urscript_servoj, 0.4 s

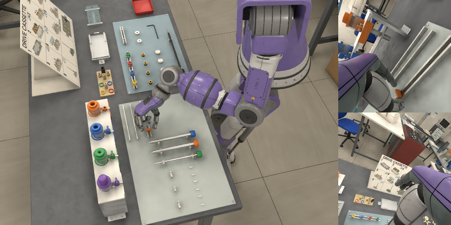R joints 120 24 -78 123 -100 103 -84, 355 3 479, 0 0 -100, 100 0 0, 96, tips 15 -12 123, 21 106 124, 4 106 125, -13 107 122. L joints 2 13 -19 108 -31 -82 34, 344 249 32, -15 40 -91, -94 -34 0, 17, tips 15 -25 124, 15 -69 125, 6 -44 74, -10 -40 66. Torso joints 532. Base. Camera 191 944 1141, 6 -57 -82, -99 -11 0
servoj([2.0881, 0.4260, -1.3564, 2.1491, -1.7431, 1.7894, -1.4665]) # right
rq_move(0) # right
set_thumb([0.015, -0.012, 0.123]) # right
set_index([0.021, 0.106, 0.124]) # right
set_middle([0.004, 0.106, 0.125]) # right
set_ring([-0.013, 0.107, 0.122]) # right
servoj([0.0319, 0.2316, -0.3382, 1.8787, -0.5457, -1.4286, 0.6015]) # left
rq_move(210) # left
set_thumb([0.015, -0.025, 0.124]) # left
set_index([0.015, -0.069, 0.125]) # left
set_middle([0.006, -0.044, 0.074]) # left
set_ring([-0.010, -0.040, 0.066]) # left
set_torso([0.532])
set_base([0.000, 0.000, 0.0000])

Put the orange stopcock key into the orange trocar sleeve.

servoj([0.0265, 0.2353, -0.3350, 1.8640, -0.5450, -1.4099, 0.6115]) # left
rq_move(223) # left
set_thumb([0.015, -0.030, 0.124]) # left
set_index([0.015, -0.065, 0.125]) # left
set_middle([0.006, -0.043, 0.074]) # left
set_base([0.000, 0.000, -0.0002])
